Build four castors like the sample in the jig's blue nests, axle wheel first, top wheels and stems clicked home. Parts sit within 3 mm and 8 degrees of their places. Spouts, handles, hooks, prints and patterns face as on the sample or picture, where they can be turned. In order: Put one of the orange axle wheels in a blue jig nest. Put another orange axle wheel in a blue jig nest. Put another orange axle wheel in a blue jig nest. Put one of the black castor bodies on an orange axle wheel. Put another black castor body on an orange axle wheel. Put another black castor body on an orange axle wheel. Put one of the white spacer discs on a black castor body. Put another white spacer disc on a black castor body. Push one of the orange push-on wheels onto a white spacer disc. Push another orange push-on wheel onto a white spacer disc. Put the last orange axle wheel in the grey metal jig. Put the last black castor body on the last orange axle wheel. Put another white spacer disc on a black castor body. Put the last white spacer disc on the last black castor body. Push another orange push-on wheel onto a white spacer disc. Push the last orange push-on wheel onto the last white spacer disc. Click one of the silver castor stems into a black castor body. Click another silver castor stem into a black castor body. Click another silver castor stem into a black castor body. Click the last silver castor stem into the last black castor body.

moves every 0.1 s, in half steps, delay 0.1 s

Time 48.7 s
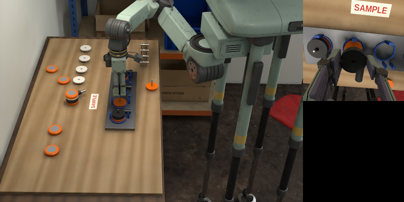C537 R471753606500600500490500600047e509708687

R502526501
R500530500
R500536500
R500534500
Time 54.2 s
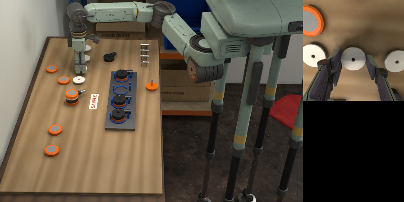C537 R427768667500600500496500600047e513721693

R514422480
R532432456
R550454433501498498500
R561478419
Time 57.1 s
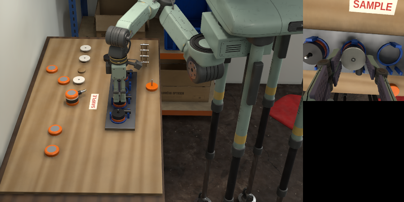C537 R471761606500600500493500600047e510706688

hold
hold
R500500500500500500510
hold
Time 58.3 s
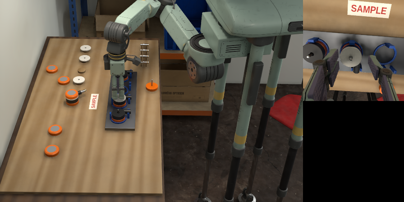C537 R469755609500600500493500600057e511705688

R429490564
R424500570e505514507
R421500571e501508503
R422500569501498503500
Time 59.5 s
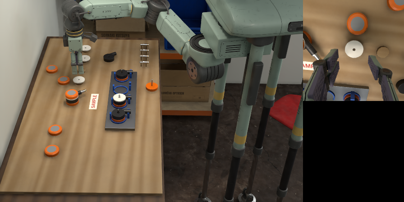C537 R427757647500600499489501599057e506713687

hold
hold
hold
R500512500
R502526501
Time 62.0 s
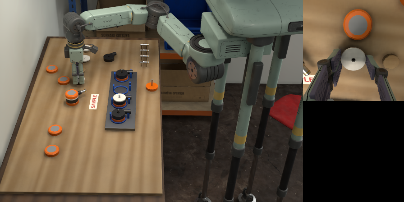C537 R427768647500600500489500599047e507719689

R517420479
R534432452
R550456429
R562478412
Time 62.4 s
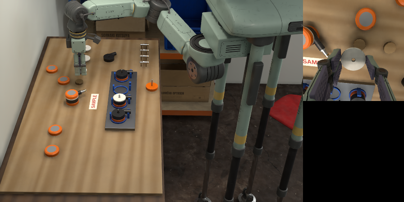C537 R432754640499600500489500599047e507712688

R566494410499500497500
R566502410
R564502409
R568500406e483476481
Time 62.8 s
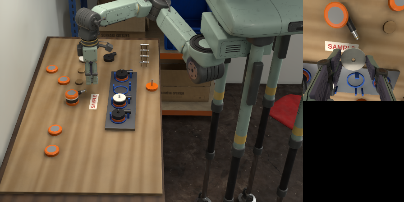C537 R445752621500600500489500599047e506708686

R568500404
R568500406
R564502409
R563502411
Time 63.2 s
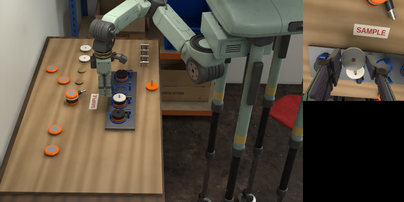C537 R460752601500600500489499599047e502703681

R557500419
R546500438
R527500462
R514500480
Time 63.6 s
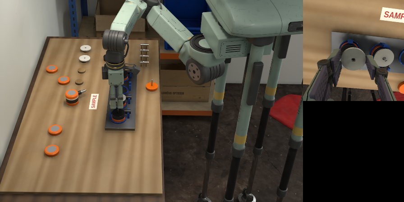C537 R471752586500600500489500599047e495699673

hold
hold
hold
R498510499
R498520499
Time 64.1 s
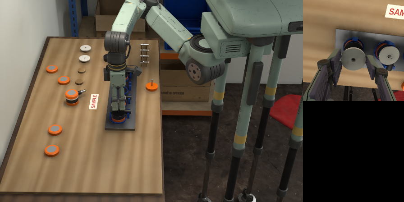C537 R472752584500600500489500599047e493698672

R499524502e501502503
R501522503
R500524500
R500524500
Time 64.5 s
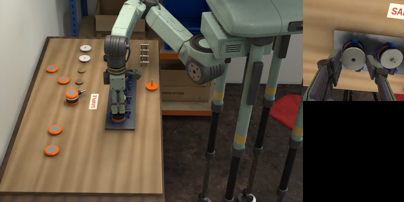C537 R471757584500600500489500599047e493699672

R500520500
R500516500
R500510500
hold
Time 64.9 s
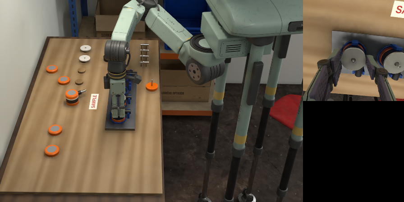C537 R471761584500600500489500599047e492701672

R500500500
hold
R500500500500500500510
hold
hold
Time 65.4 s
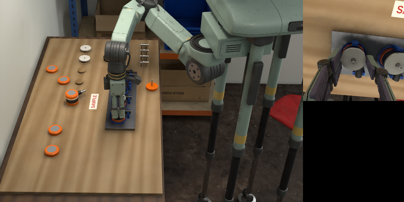C537 R471762584500600500489500599048e492701672

hold
R500498500
R500488500
R497474496
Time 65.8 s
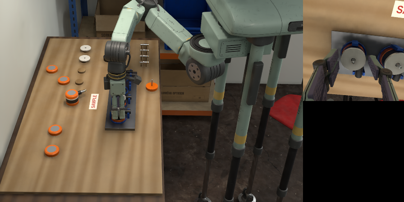C537 R471761584500600500489500599057e492701672

R482460487
R465454472
R444468455e448516451
R428488443e435530437
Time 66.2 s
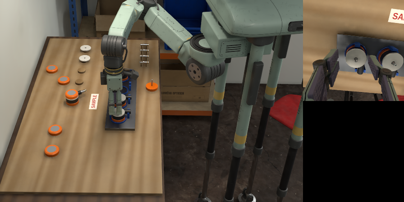C537 R468754581500600500489500599057e490698669

R419502439e443516430
R418500436
R421500438
R419502439
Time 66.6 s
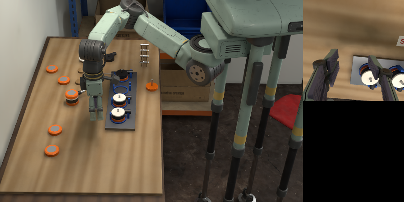C537 R451752569501600500489500599057e478702654

R417502438
R418502436
R418502436
R420504439
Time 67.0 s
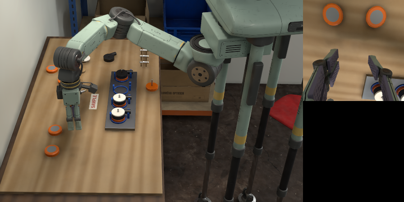C537 R434752555501600500489500599057e470703637

R427514445
R437526452e487508430
R459530469e494504457
R480526486
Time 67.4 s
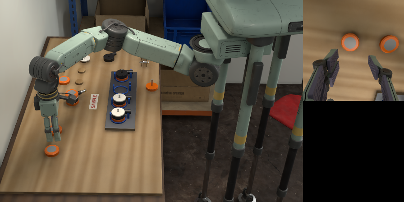C537 R419755544501600500489500599057e465706620

R493518497
R498508499
hold
hold
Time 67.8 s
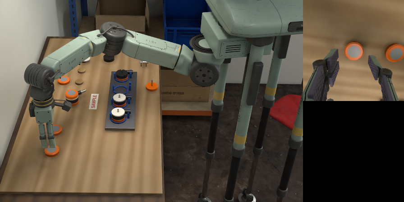C537 R416759542500600500489500599057e465707617

R499514502
R501530503
R501550503
R502558501
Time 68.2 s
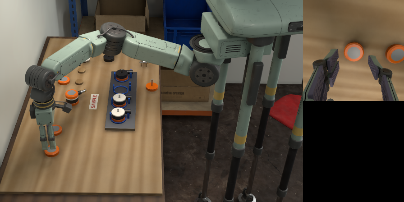C537 R416761542500600500489500599057e464708618

R503550499
R502534501
R500514500
hold
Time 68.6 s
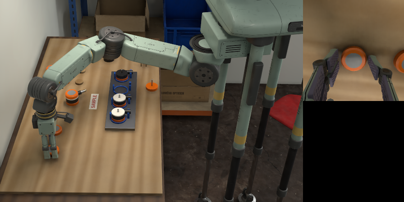C537 R416772542500600500489500599057e463713619

hold
R500500500500500500460
R500500500500500500460
R500500500500500500460
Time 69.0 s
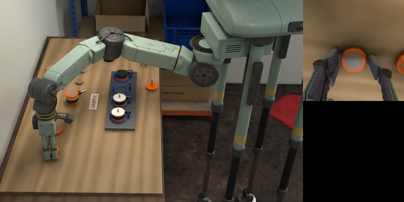C537 R416772542500600500489500599055e463713619

R500500500500500500460
R500500500500500500490
R500500500500500500490
R500500500500500500490
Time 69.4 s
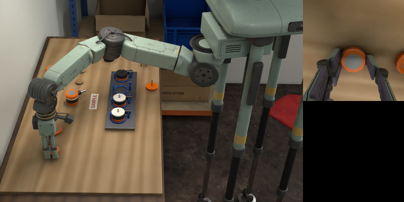C537 R416772542500600500489500599048e463713619

hold
hold
hold
R500486500
R500470500
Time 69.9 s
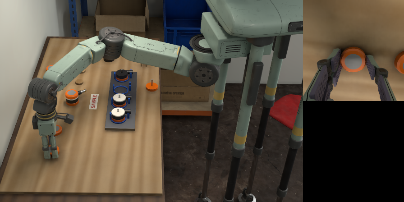C537 R416772542500600500489500599048e463713619

R505442504
R511422510
R532422526
R554438544
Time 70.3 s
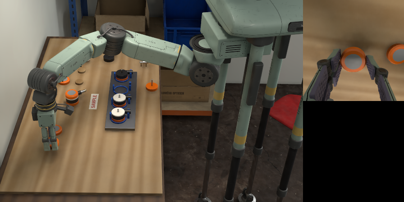C537 R418761543500600500489500599048e465708620

R572466557
R581488561
R584500565
R586502566
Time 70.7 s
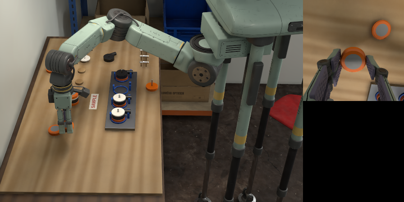C537 R432752554499600500489500599048e470701636

R586502566
R586500566
R586500566e548490576
R586502566e553492574
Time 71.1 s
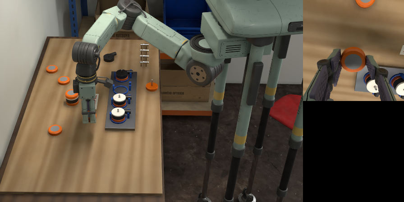C537 R450752567499600500489500599048e478699653

R582502564
R572502557
R555500542
R534500525
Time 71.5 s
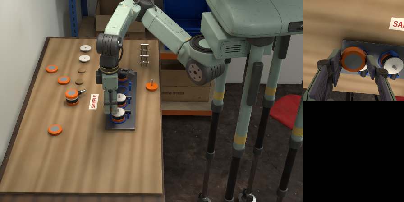C537 R467752581499600500489500599048e490699668

R516502512
hold
hold
hold
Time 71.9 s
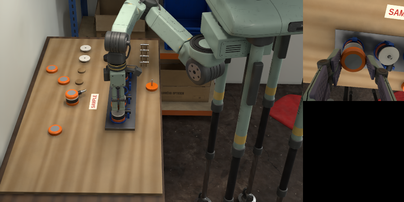C537 R471752584500600500489500599048e493699672

R500510500
R500520500
R500524500
R500522500
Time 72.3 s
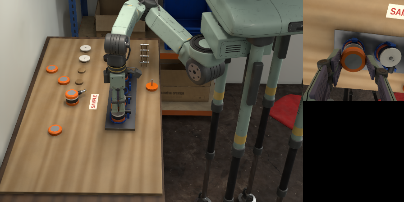C537 R471755584500600500489500599048e492700672

R500520500
R502520501
R500518500
R500516500
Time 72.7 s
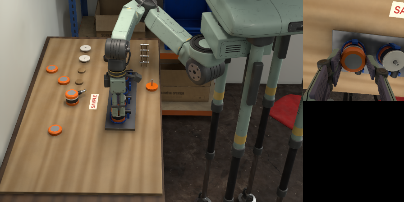C537 R472760584500600500489500599048e492702672

R500520500
R500524500
R500524500
hold
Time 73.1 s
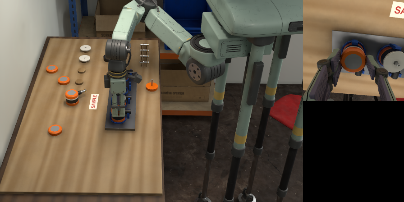C537 R471760584499600500489500599048e492703673

R500522500
hold
R500520500
R500510500
R500502500501500498511
R500500500
hold
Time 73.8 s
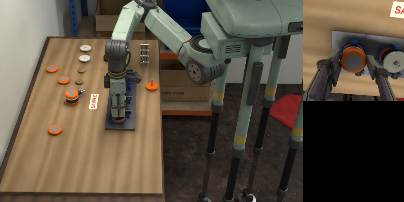C537 R471760584500600500489500599051e492703672

hold
R500496500
R500488500
R496476498
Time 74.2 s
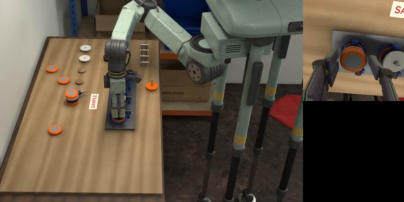C537 R472759584500600500489500599059e491703672

R475466492e496482489
R447464486e484484477
R424478479e470494466
R408492474e461502457
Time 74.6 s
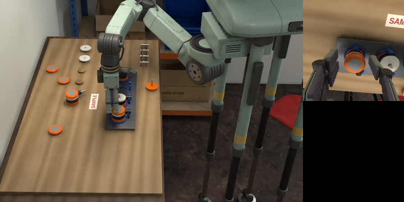C537 R464753582500600500489500599059e490700670

R404500474e460506454
R404502474e461508452
R402500473499500502500e462508450
R402500473
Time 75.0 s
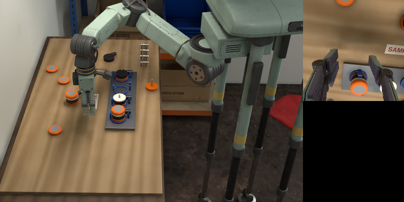C537 R443752577501600500489500599059e482701660

R402502473
R402504473
R412516475
R425526480
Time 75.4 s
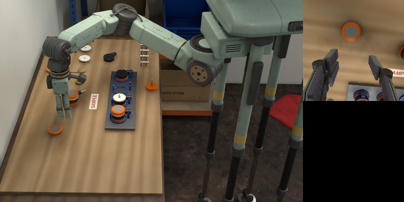C537 R423753571501600500489500599059e473703647

R451530485
R478526494
R494516499
hold
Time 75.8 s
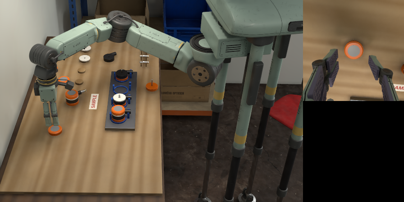C537 R414758569501600500489500599059e469707640

hold
hold
R500514500
R502530501
R502548501
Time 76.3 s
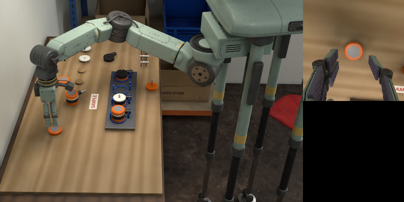C537 R414759569500600500489500599059e469708640

R503558499
R502552501
R500532500
R500514500
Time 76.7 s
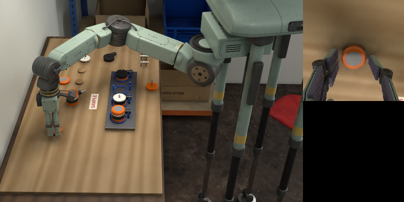C537 R415770569500600500489500599059e468713642

R500504500
hold
R500500500500500500460
R500500500500500500460
R500500500500500500460
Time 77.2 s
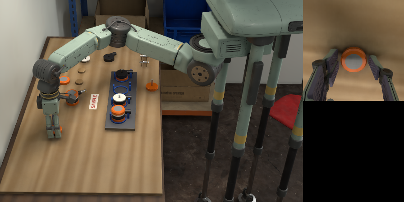C537 R415772569500600500489500599059e468714642

R500500500500500500460
R500500500500500500460
R500500500500500500490
R500500500500500500490
